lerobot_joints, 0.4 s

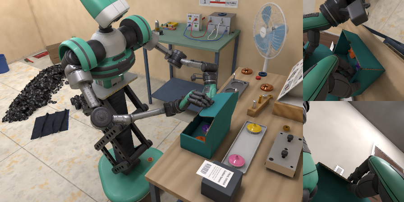R joints 45 18 -71 84 -86 -66 114, 605 13 1059, 100 5 -5, 5 0 100, 1, tips 15 36 125, 22 51 126, 4 52 124, -13 51 122, -27 54 109. L joints 40 33 -33 92 66 -67 -68, 567 121 925, 45 2 -89, -4 100 0, 6, tips 16 -35 125, 21 -56 126, 4 -57 126, -13 -56 122, -27 -52 109. Torso joints 301. Base. Camera 966 -758 1651, -56 62 -56, 78 62 -9
{"right_j1.pos": 45.0, "right_j2.pos": 17.8, "right_j3.pos": -71.0, "right_j4.pos": 84.1, "right_j5.pos": -86.0, "right_j6.pos": -66.1, "right_j7.pos": 113.8, "right_grip.pos": 1, "right_thumb_x.pos": 15.1, "right_thumb_y.pos": 35.7, "right_thumb_z.pos": 124.8, "right_index_x.pos": 21.7, "right_index_y.pos": 51.0, "right_index_z.pos": 125.8, "right_middle_x.pos": 4.3, "right_middle_y.pos": 52.3, "right_middle_z.pos": 123.9, "right_ring_x.pos": -13.0, "right_ring_y.pos": 50.6, "right_ring_z.pos": 122.5, "right_little_x.pos": -27.3, "right_little_y.pos": 54.5, "right_little_z.pos": 109.1, "left_j1.pos": 40.3, "left_j2.pos": 32.6, "left_j3.pos": -33.1, "left_j4.pos": 92.3, "left_j5.pos": 65.8, "left_j6.pos": -66.6, "left_j7.pos": -68.2, "left_grip.pos": 6, "left_thumb_x.pos": 15.5, "left_thumb_y.pos": -35.4, "left_thumb_z.pos": 124.6, "left_index_x.pos": 21.4, "left_index_y.pos": -56.3, "left_index_z.pos": 125.8, "left_middle_x.pos": 4.1, "left_middle_y.pos": -56.5, "left_middle_z.pos": 125.7, "left_ring_x.pos": -12.7, "left_ring_y.pos": -55.6, "left_ring_z.pos": 121.9, "left_little_x.pos": -27.2, "left_little_y.pos": -52.2, "left_little_z.pos": 109.3, "t1.pos": 301.2, "forward.pos": 0.0, "left.pos": 0.0, "turn_left.pos": 0.0}

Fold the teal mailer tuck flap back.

{"right_j1.pos": 42.6, "right_j2.pos": 24.1, "right_j3.pos": -66.4, "right_j4.pos": 105.6, "right_j5.pos": -69.1, "right_j6.pos": -63.5, "right_j7.pos": 93.6, "right_grip.pos": 10, "right_thumb_x.pos": 15.3, "right_thumb_y.pos": 31.7, "right_thumb_z.pos": 125.0, "right_index_x.pos": 22.7, "right_index_y.pos": 59.2, "right_index_z.pos": 127.9, "right_middle_x.pos": 3.8, "right_middle_y.pos": 56.6, "right_middle_z.pos": 124.9, "right_ring_x.pos": -12.9, "right_ring_y.pos": 54.8, "right_ring_z.pos": 122.6, "right_little_x.pos": -27.2, "right_little_y.pos": 59.3, "right_little_z.pos": 109.1, "left_j1.pos": 40.3, "left_j2.pos": 32.7, "left_j3.pos": -33.0, "left_j4.pos": 92.6, "left_j5.pos": 65.6, "left_j6.pos": -66.7, "left_j7.pos": -68.0, "left_grip.pos": 13, "left_thumb_x.pos": 15.6, "left_thumb_y.pos": -32.2, "left_thumb_z.pos": 124.8, "left_index_x.pos": 21.3, "left_index_y.pos": -59.9, "left_index_z.pos": 126.0, "left_middle_x.pos": 4.1, "left_middle_y.pos": -59.9, "left_middle_z.pos": 125.8, "left_ring_x.pos": -12.7, "left_ring_y.pos": -60.7, "left_ring_z.pos": 122.0, "left_little_x.pos": -27.2, "left_little_y.pos": -57.0, "left_little_z.pos": 109.3, "t1.pos": 300.8, "forward.pos": 0.1, "left.pos": 0.1, "turn_left.pos": 0.0}
